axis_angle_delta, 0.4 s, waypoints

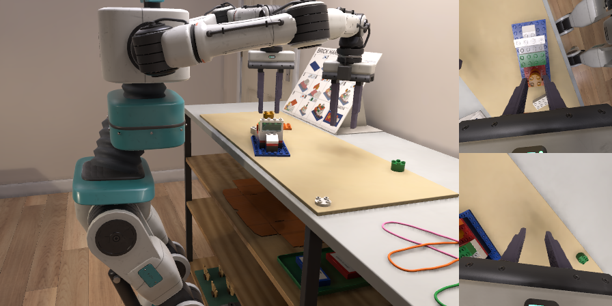R 570 -145 951, 0 0 -100, 65 -76 0, 45. L 398 -14 972, 0 0 -100, -96 27 0, 36. Base. Camera -67 -1140 1204, 28 91 -29, 96 -29 1

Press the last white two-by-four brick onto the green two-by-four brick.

right position: -0.3 0.5 0.6; rotation: -0.01 -0.04 -1.00 0.5
left position: 0.5 0.5 1.2; rotation: -0.20 0.97 -0.12 0.2; gripper: 3.8
base: 0.0 0.0 0.0
